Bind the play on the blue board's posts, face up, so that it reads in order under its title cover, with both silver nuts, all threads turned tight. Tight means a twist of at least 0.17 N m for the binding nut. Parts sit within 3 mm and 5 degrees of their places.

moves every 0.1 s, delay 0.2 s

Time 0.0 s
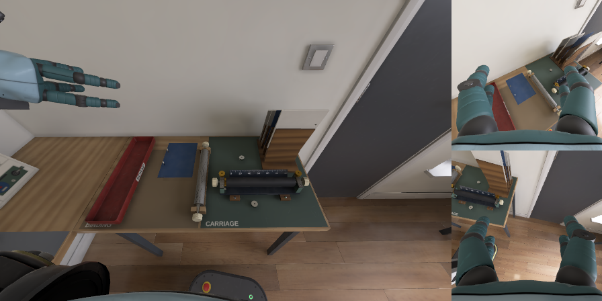C547 R625541266496567574597485519112t519434631i519566631m481566631r481434631e603555174 L431535330545550574586499449112t519566631i519434631m481434631r481566631e377568253

hold
B501497504
B505490516
B510480532
B515471548
B518463560
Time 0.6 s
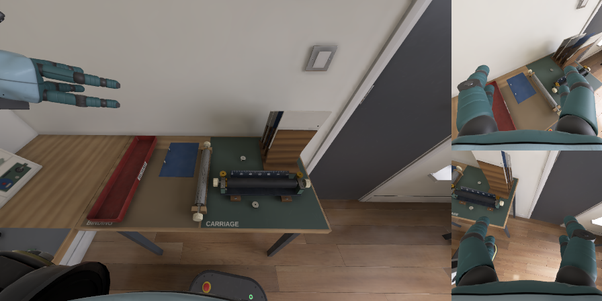C547 R625540266496567574597485519112t519434631i519566631m481566631r481434631e603555173 L431535330545549575586499449112t519566631i519434631m481434631r481566631e378568255

B521458568
B523456571
B523457572
B522459568
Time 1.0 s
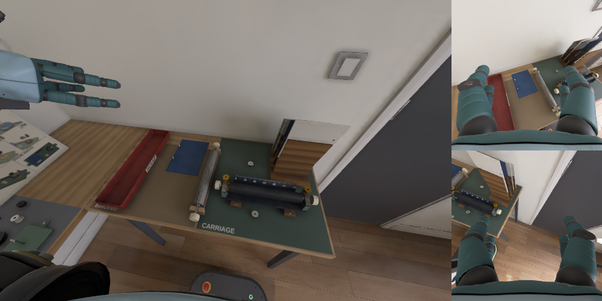C547 R625541266496567574597485519112t519434631i519566631m481566631r481434631e599555171 L431534330545549575586500449112t519566631i519434631m481434631r481566631e375568256

B519464560
R498499500 B515471548
B510479534
B505489518
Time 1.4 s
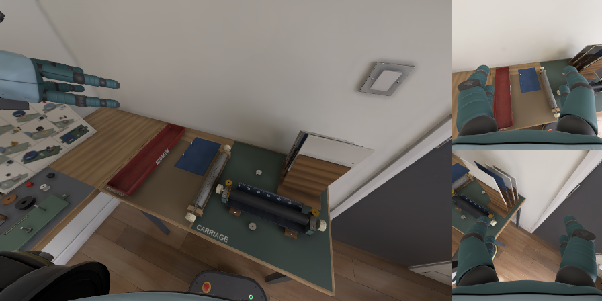C547 R625541266496568574597486519112t519434631i519566631m481566631r481434631e600555172 L431534330545550575586500449112t519566631i519434631m481434631r481566631e375568254

L496500498
hold
hold
hold
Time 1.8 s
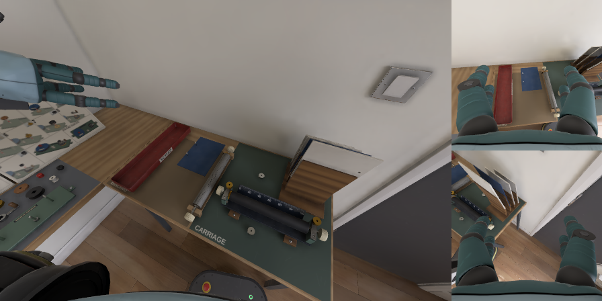C547 R624541266496568574597486519112t519434631i519566631m481566631r481434631e603555174 L431535330545550575586499449112t519566631i519434631m481434631r481566631e376568253

hold
R501496508499498499500t500507500i500493500m500493500r500507500 L506508503497503497500t500493500i500507500m500507500r500493500
R498489517498496497500t500512500i500488500m500488500r500512500 L509518506495507492500t500488500i500512500m500512500r500488500
R494479531498493496500t500511500 L513530511493513484500t500488500i500512500m500512500r500488500
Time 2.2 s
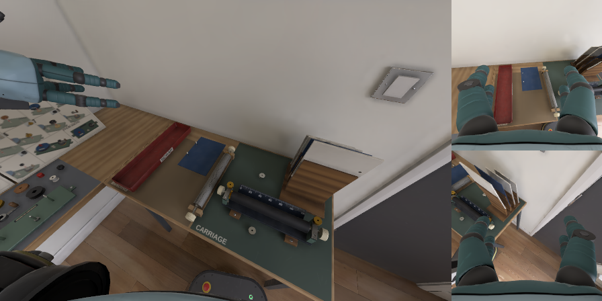C547 R625541266496567574597485519112t519434631i519566631m481566631r481434631e603555174 L431535330545550574586499449112t519566631i519434631m481434631r481566631e377568253

R492471542498491495500t500511499i500489499m500489499r500511499 L517537514492518477500t500489500i500511500m500511500r500489500
R489465551498490497500t500511500i500489500m500489500r500511500 L522539515493523472500t500489500i500511500m500511500r500489500
R486463557499490498500t500511500i500489500m500489500r500511500 L527539513495527471500t500489500i500511500m500511500r500489500
R484465561501489501500t500512500i500488500m500488500r500512500 L532536508497531472500t500489500i500511500m500511500r500489500
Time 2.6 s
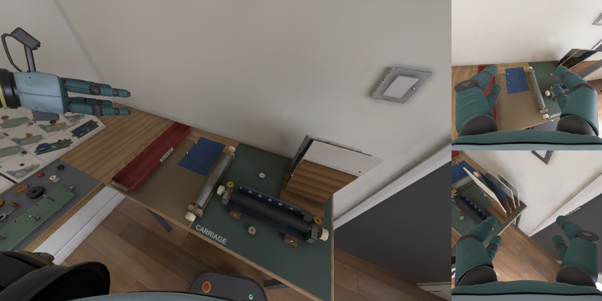C547 R623533276493570571594482528087t519449631i519552631m481552631r481448631e612549182 L437545333565544561574479436088t519551631i519448631m481448631r481552631e378573251

R482468564503489503500t500512500i500489500m500489500r500511500 L538534504499534475500t500489500i500511500m500511500r500489500
R482473566505489507500t500512500i500489500m500489500r500511500 L545531498500538481500t500489500i500511500m500511500r500489500
R482479567506488509500t500512500i500488500m500488500r500512500e510514597 L551528492500540488500t500488500i500511500m500511500r500489500
R482488569509487513500t500512500i500488500m500488500r500512500e500510573 L554526485497540498500t500488500i500512500m500512500r500488500e511490554
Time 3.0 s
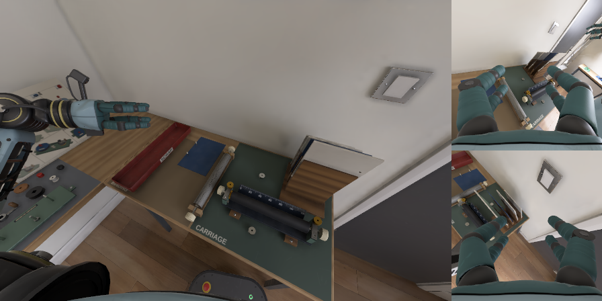C547 R617521297483570569590482540060t519463631i519539631m481539631r481461631e626543209 L449557335594520529535458416061t519538631i519460631m481460631r481540631e382582253

R483498568511486515500t500512500i500488500m500488500r500512500 L552524479493538508500t500495500i500512500m500512500r500488500e520494560
R489517561514484519500t500511500i500488500m500488500r500512500 L549522476490535518500t500495500i500506500m500506500r500494500
R497536551516483521500t500506500i500492500m500492500r500508500 L546522476487531525500i500506500m500506500r500494500
R508554533514484520500t500503500i500494500m500494500r500506500 L544523478485527528500t500494498i500506498m500506498r500494498
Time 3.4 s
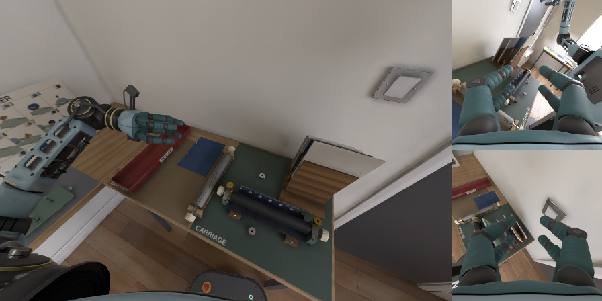C547 R610518321461559570584492553032t519478631i519526631m481526631r481474631e628547237 L468566329597518482493452413037t519526631i519473632m481473632r481527632e386580269

R516564515511485517500t500502499i500497499m500497499r500503499 L541524481485522527500t500499499i500502499m500502499r500498499
R519568498507487512500t500506498i500492497m500492497r500508497 L534522485489516521500i500501500m500501500r500499500
R517569488505487508500t500501500i500498500m500498500r500502500e502501474 L525519489493510514500t500501501
R515568481502488505500 L513512494497505507500
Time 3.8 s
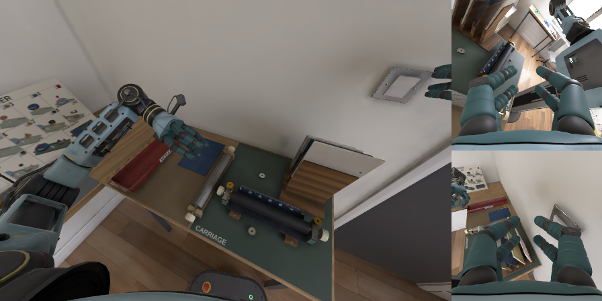C547 R612536332436537567572501569020t519483631i519519631m481519631r481481631e627555234 L483575322577538448484433427029t519522630i519478631m481478631r481522631e398580288

R512567478500489503500t500497501i500501501m500501501r500499501 L505505497
R510563479499491502500 L500501499
R507558482498493502500
R505546490498495502500
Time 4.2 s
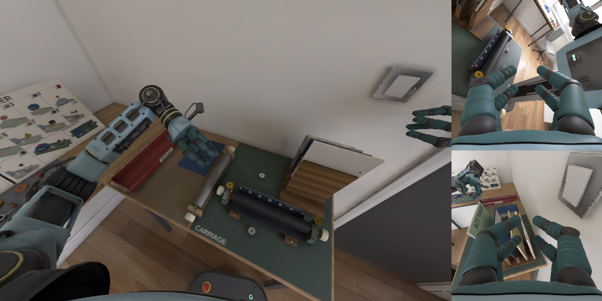C547 R618560327425530558562504578017t519483631i519517631m481517631r481483631e628554226 L488579320569542441486429431030t519523631i519477631m481477631r481523631e405581294

R502534496
R500518500
hold
hold
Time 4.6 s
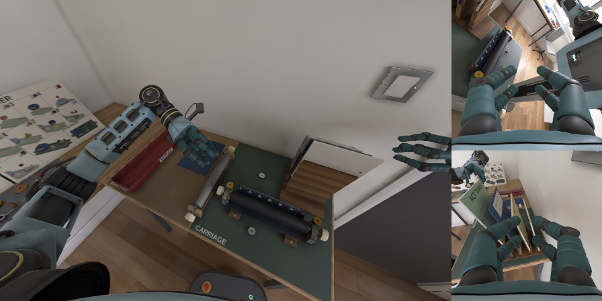C547 R620575324421529553557507582018t519483631i519517631m481517631r481483631e628558226 L488579320569542442486429431030t519523631i519477631m481477631r481523631e405581294

R498499498500500500500
hold
hold
hold
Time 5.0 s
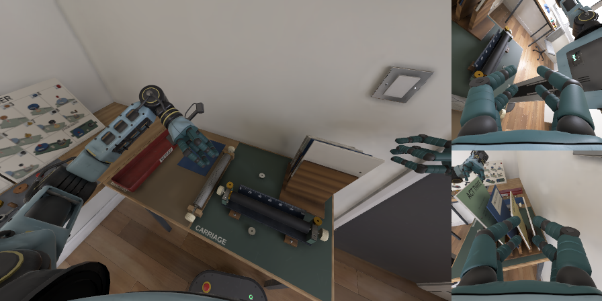C547 R620576324421529553557507582018t519483631i519517631m481517631r481483631e628559226 L488579320569542442486429431030t519523631i519477631m481477631r481523631e406581294

hold
R498498498 L498499499
R497498498 L497499498
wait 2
R498499498
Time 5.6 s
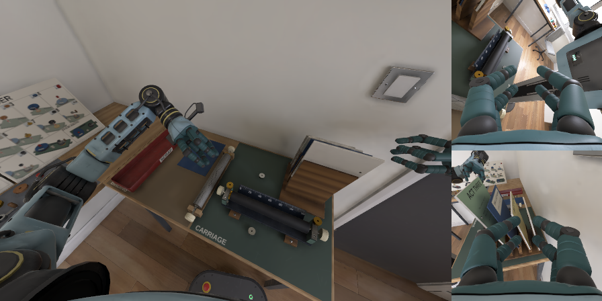C547 R620576324421529553557507582018t519483631i519517631m481517631r481483631e628559226 L488579320569542442486429431030t519523631i519477631m481477631r481523631e405581294

hold
hold
hold
Re498512501
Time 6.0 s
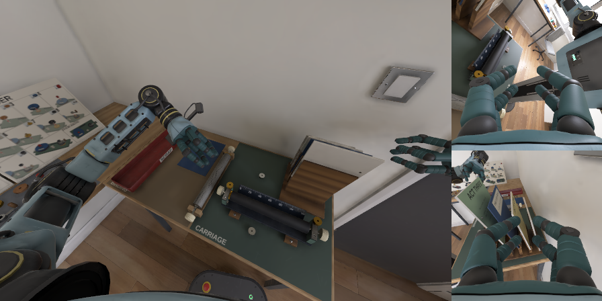C547 R619576323421529553557507582018t519483631i519517631m481517631r481483631e628559226 L487579320569542442486429431030t519523631i519477631m481477631r481523631e405581294

Re497522504
Re495530506
Re492534508
Re490536511
